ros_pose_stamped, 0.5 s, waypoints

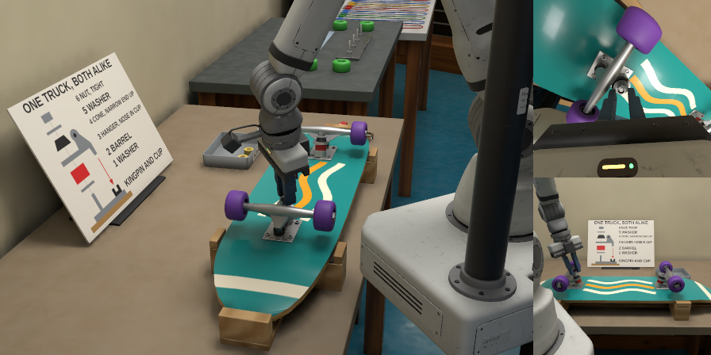R 296 270 962, 20 -16 -97, 98 0 20, 18. Base. Camera -651 718 1489, 83 -36 -43, -41 -91 -3
pose: {position: {x: 0.2963, y: 0.2704, z: 0.9619}, orientation: {x: 0.706, y: 0.696, z: 0.014, w: 0.128}}
gripper: {position: 0.0181}
base: {forward: 0.0000, left: 0.0000, turn_left: 0.000}

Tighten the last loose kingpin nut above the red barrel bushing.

pose: {position: {x: 0.3007, y: 0.2737, z: 0.9667}, orientation: {x: 0.307, y: 0.943, z: -0.048, w: 0.121}}
base: {forward: -0.0001, left: 0.0001, turn_left: 0.000}
